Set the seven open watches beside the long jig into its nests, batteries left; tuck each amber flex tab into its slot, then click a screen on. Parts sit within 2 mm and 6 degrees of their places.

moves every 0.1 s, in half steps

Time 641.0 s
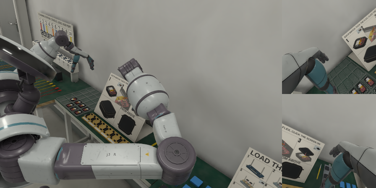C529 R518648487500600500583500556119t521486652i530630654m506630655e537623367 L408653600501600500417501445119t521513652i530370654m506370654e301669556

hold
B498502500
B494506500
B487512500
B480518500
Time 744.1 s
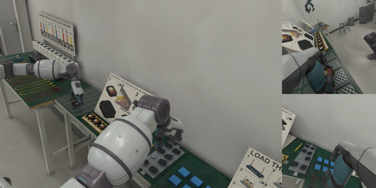C529 R539648414499600501583500556022t524529633i525587635m508555593e452630312 L398713577489599489430500571017t524468633i525417635m509446587e279659584

L500478500
L500482500t501493497i501507497m500500496
hold
Lm500500496
hold
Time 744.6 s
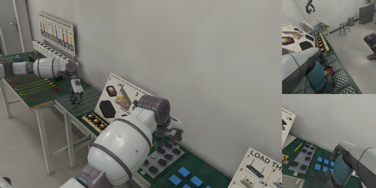C529 R539648414499600501583500556022t524529633i525587635m508555593e452630312 L398709577489599489430500571017t524468634i525417636m509446581e279658584

Lm500499498
L505490496500498500500e503490502
L512474489500494500500
L528468473500486500500
L547478452500476500500
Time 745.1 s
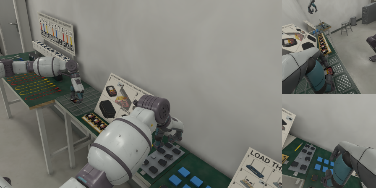C529 R539648414499600501583500556022t524529633i525587635m508555593e452630312 L401705574490599488426500567017t524468634i525417636m509445579e280656585

L564490435500468500500
L574496427500464500500e530506501
L577498422499462497500e535504502
L577498422499462497500e540508501
L576500421499462497500e549512499
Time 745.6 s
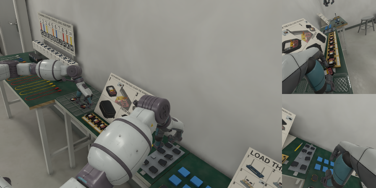C529 R539648414499600501583500556022t524529633i525587635m508555593e452630312 L420704555493599485408500540017t524468634i525417636m509445579e290658585

L578500420501462496500e557512498
L578500420502462497500
L577500422501462498500
L578498420499460497500
L578500420501460496500
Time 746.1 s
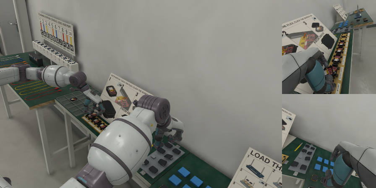C529 R539648414499600501583500556022t524529633i525587635m508555593e452630312 L442704533499599483400500505017t524468634i525417636m509445579e309663583

L578500420502462497500e596522476
L577500419501462498500e606520468
L577500419501462498500e609522461
L578500420501462498500e615524452
L578500420504460498500e619522443
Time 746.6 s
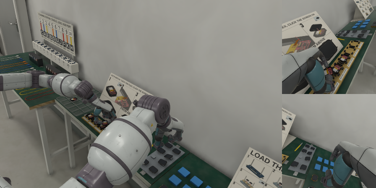C529 R539648414499600501583500556022t524529633i525587635m508555593e452630312 L463704512506598483404500470017t524468634i525417636m509445579e337669574

L578500420504460498500e620520434
L578498420503462499500e618514426
L577500419503462499500e617510417
L573506424503464499500e606508415
L565516433503466499500e590510418
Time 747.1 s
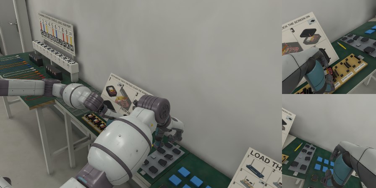C529 R539648414499600501583500556022t524529633i525587635m508555593e452630312 L484704491511599487421501439017t524468634i525417636m509445579e368672554

L550524447501474498500e566512431
L533528466502484497500
L516524484503492499500
L506512495503496499500
hold
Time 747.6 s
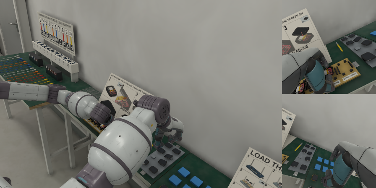C529 R539648414499600501583500556022t524529633i525587635m508555593e452630312 L492709483513599490430502429017t524468634i525417636m509445579e378675543

hold
L498508499501502498500
L498516499
L500518500501502498500
L502514501
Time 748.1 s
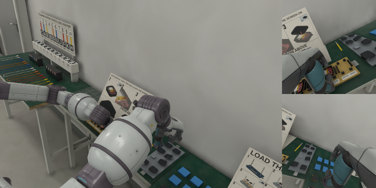C529 R539648414499600501583500556022t524529633i525587635m508555593e452630312 L492712483514599491429503429017t524468634i525417636m509445579e377677543

L500512500
L500510500t500495498i501506497
Lt500498499i500502499
L500502500t500501500i500499500
hold
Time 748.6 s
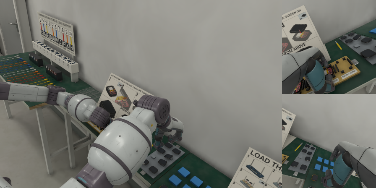C529 R539648414499600501583500556022t524529633i525587635m508555593e452630312 L492714483514599491429503430017t524468633i525416636m509445579e377678543

Lt500502500i500499500
Lt500502500i500499500
Lt500503500i499497500
Li499496500
Lt500501500
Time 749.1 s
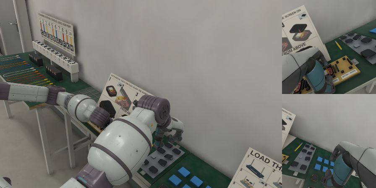C529 R539648414499600501583500556022t524529633i525587635m508555593e452630312 L492714483514599491429504430022t524472633i525413636m509445579e377678543

Lm500501503
Lt500499500m500500507
Li500501500m500502509
Lm500501509
L500496500m500500507
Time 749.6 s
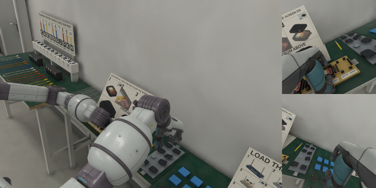C529 R539648414499600501583500556022t524529633i525587635m508555593e452630312 L492714483514599491429503430021t524471633i525412636m509447588e377678543

L499480502
L494462505498498499500e500480510
L476452525498494499500e488476525
L458456547500488500500e471484539
L441474566497484501500e453498548
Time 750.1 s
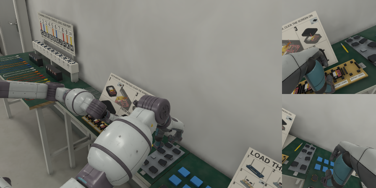C529 R539648414499600501583500556022t524529633i525587635m508555593e452630312 L487705488516598491433504426022t524471633i525413636m509446592e374674548

L431492576497482501500e437508554
L425502582499482502500e431508555
L425502582499480502500e429506551
L426500580497480501500e426504549
L426502580497480501500e424504547
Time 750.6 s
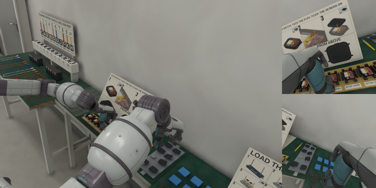C529 R539648414499600501583500556022t524529633i525587635m508555593e452630312 L466703512519598491448502415022t524471633i525413636m509446592e355676562

L425502582499480502500e424502545
L425502582499480502500e420500542
L425502582500482500500e418498539
L425502582500480500500e415496536
L426500580497480501500e417492533
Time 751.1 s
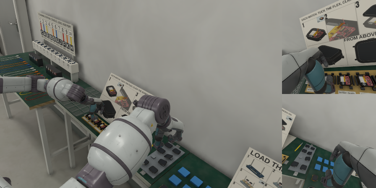C529 R539648414499600501583500556022t524529633i525587635m508555593e452630312 L446703534521598494464502407022t524471633i525413636m509446592e333676573

L426500580497480501500e414490531
L426502580500480500500e413488528
L426500580500482500500e411486524
L425502577498482499500e410484521
L426500580498480499500e413480518
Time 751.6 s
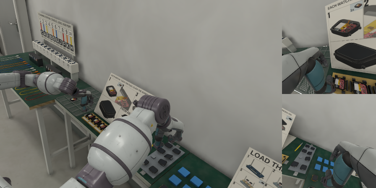C529 R539648414499600501583500556022t524529633i525587635m508555593e452630312 L425704555524597496482500402022t524471633i525413636m509446592e308672580

L426500580500480500500e413478514
L426500580500480500500e413474511
L426500580498480499500e412470508
L427502579498482499500e415470505
L426500580500482500500e417466501
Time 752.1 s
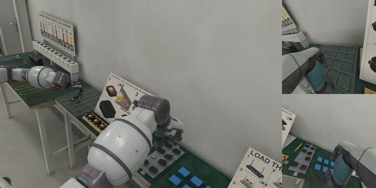C529 R539648414499600501583500556022t524529633i525587635m508555593e452630312 L405704577525597499499499400022t524471633i525413636m509446592e284665583

L427502579500480500500e421466499
L435508570499482497500e430470496
L446520558498486499500e441478494
L462526542500490500500e460486495
L476526525502494501500
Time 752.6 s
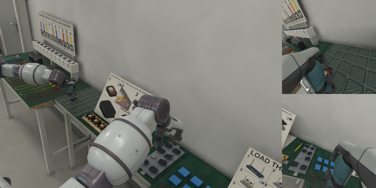C529 R539648414499600501583500556022t524529633i525587635m508555593e452630312 L391708593526596502513498401022t524471633i525413636m509446592e267658582

L489518509
L498506503500498500500
hold
hold
L497512512t500501500i500499500
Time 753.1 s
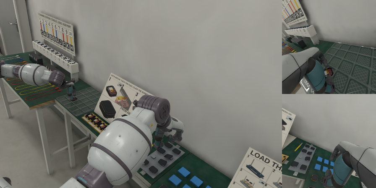C529 R539648414499600501583500556022t524529633i525587635m508555593e452630312 L390710594526596502514498401022t524471633i525413636m509446592e265658581

L496522524
L496524519
L498518506t500501500
L500512500
L501510498
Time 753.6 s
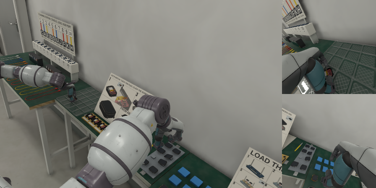C529 R539648414499600501583500556022t524529633i525587635m508555593e452630312 L389715597526597502514498401023t524472633i525412636m509446592e264659581

L500508500
Li500499500
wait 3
L501508498t500499500i500501501
Lt500495500i500504501
hold
Li500504500
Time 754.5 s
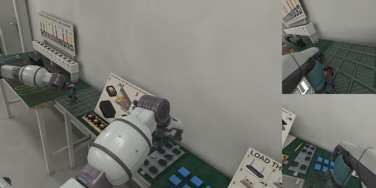C529 R539648414499600501583500556022t524529633i525587635m508555593e452630312 L389715597526596503514499401018t524469633i525414635m509446592e264659581

Lt500498500i500504500
Lt500502500i500501500
Lt500500499i500503499m500500499
L500506500t501497498i501505498m500501496
Lt501495498i501505498
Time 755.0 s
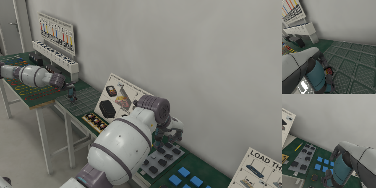C529 R539648414499600501583500556022t524529633i525587635m508555593e452630312 L389715597526596502514499401017t525468632i526416634m509446590e264659581

Lt500494499i501506499m500500496
L500502500m500500496
L502494501i501507498m500500496
L504484501m500500496
L504480498t500493498i501508498m500500496
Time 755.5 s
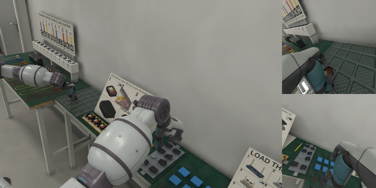C529 R539648414499600501583500556022t524529633i525587635m508555593e452630312 L390714597526597502514498401016t524468633i526416635m509446584e265659581

L501482491
L499490477m500500497
L499496463t501496499i501504499m500499497
L498504460t500503502i499496502m500500508
L498508467i499495502
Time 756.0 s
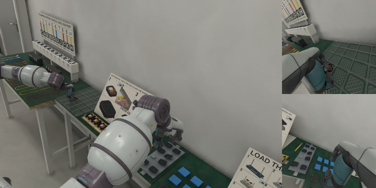C529 R539648414499600501583500556022t524529633i525587635m508555593e452630312 L389712589526596502514499401007t525462632i527423634m509446584e265659581

hold
L501502496m499499506
hold
L500488500t500503500i500496500
L499470502t500507500i499493500m500500501
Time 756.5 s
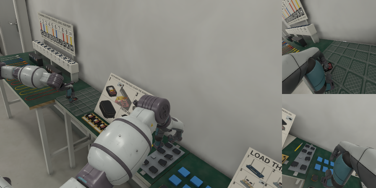C529 R539648414499600501583500556022t524529633i525587635m508555593e452630312 L390711588526596502514499401012t524465633i526419635m508446593e266660581

L501466513
L506476531500502500500
L508500534
L505522525500502500500
L502524511
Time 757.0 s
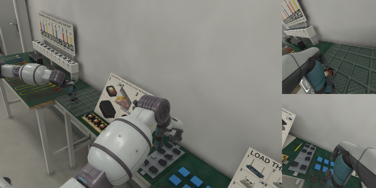C529 R539648414499600501583500556022t524529633i525587635m508555593e452630312 L391709594526597502512498401022t524471633i525413635m508446593e266659581

hold
hold
L500500500
hold
L500508507500502500500t500501500i500499500
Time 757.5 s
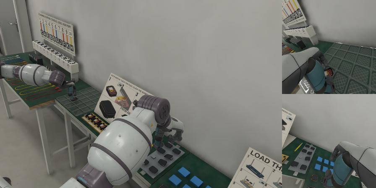C529 R539648414499600501583500556022t524529633i525587635m508555593e452630312 L391710595526596502512499401022t524471633i525413635m508446593e265659581

L498520518
L498524518i500499500
L499518509
L500514500
L501512498
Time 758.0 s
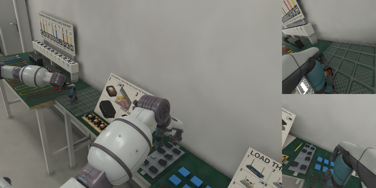C529 R539648414499600501583500556022t524529633i525587635m508555593e452630312 L390715597526596502512499401023t524472633i525412635m508446593e264660581

L500510500
Lt500501500
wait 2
Lt500499501i500501501
Lt499496501i500504501
hold
Lt500496500i501505500
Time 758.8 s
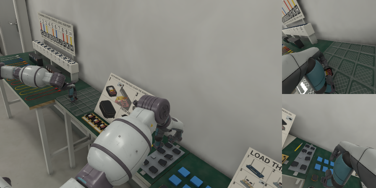C529 R539648413499600501583500556022t524529633i525587635m508555593e452630312 L390715597526596502512499401020t524471633i525415635m508446593e264660581

Li501504500
Lt500497500
Lt500501500i500501500
Lt500498499i500503499m500500498
Lt500496499i500505498m500501496
Lt500494499i500506498
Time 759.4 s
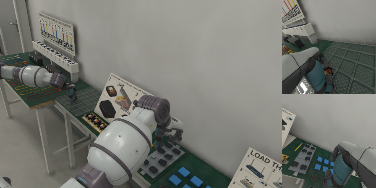C529 R539648414499600501583500556022t524529633i525587635m508555593e452630312 L390715597526596502512499401017t524469633i526417635m508446592e264660581

Li501508498m500500496
Lt500494498m500500496
Lm500500496
Lm500500496
hold
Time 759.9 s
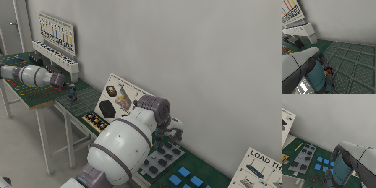C529 R539648414499600501583500556022t524529633i525587635m508555593e452630312 L390715597526596502512499401016t525468633i526417635m508446585e264660581

L500506500m501500496
L500496500
L500488500m500500497
L501482498m500499498
L498482492
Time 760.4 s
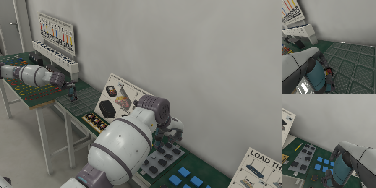C529 R539648414499600501583500556022t524529633i525587635m508555593e452630312 L390713597526597502512499401016t525468634i526417636m509446580e264660581

L498488474m500498498e501492503
L498498460
L498506460
L499508466
L501506481
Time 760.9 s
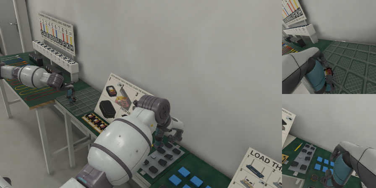C529 R539648414499600501583500556022t524529633i525587635m508555593e452630312 L390712589526596502512499401017t525468634i526417636m509444578e265660581

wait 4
Lt500496498i501506498
Lt500499499i500502499
Lt500501500i500499500
hold
Lt500502500i500499500
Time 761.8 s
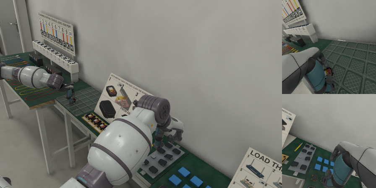C529 R539648414499600501583500556022t524529633i525587635m508555593e452630312 L390713588526597502512499401018t525469634i526417636m509444578e266660581

Lt500502500i500498500m500500501
Lt500503500i499496500
Lt500501500
L498502499499500502500m500501503
L496504499499500512500m500501507
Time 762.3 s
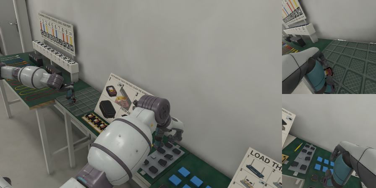C529 R539648414499600501583500556022t524529633i525587635m508555593e452630312 L389713588525597501512498401022t524471633i525413636m509445581e266660581

L494508498500500522500m500500507
L496506499m500500508
Lm500500507
Lm500501505
Lt500498500i501503500m500501503
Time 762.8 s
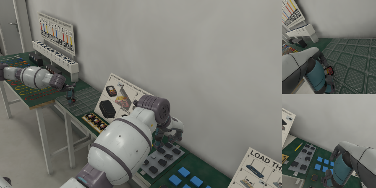C529 R539648414499600501583500556022t524529633i525587635m508555593e452630312 L388714588516599501512499401022t524471633i525413636m509446592e269662581

Lt500495500i501506500
hold
Lt499500500i500501499
Lt500499499i500503498m500500499
Lt500498498m500500497
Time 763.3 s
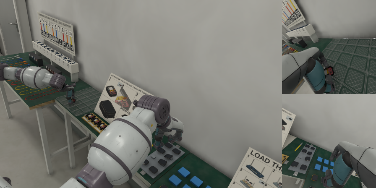C529 R539648414499600501583500556022t524529633i525587635m508555593e452630312 L388714588516599501512499401017t524469633i526417635m509446592e269662581

L500500500t501497499i501504499m500500496
L500494500t501497499m500500496
L500486500m500500497
L500480500t500496499i500504499m500500497
L500478500m500500497
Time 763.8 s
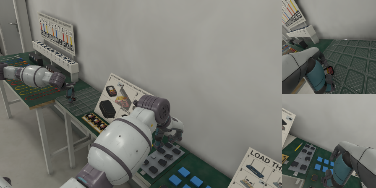C529 R539648414499600501583500556022t524529633i525587635m508555593e452630312 L388711588517599501512499401016t525468633i526417635m509446586e270661582

Lt500495498i501506498m500500497
L500496500
Lt500494498i501507498m500499497
hold
L501496498t500493498i501508497m500499497
